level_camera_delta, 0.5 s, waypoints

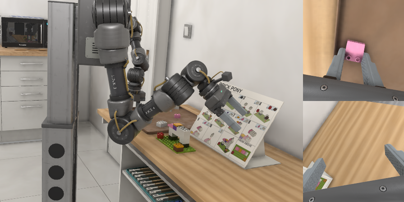R 309 314 1123, 76 63 -17, -36 19 -91, 110. L -59 537 1882, 0 100 0, 92 0 39, 30. Base. Camera 566, 2 24 97, 100 -7 0

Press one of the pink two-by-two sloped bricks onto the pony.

R500500500 L504466493500500500470 B500500500
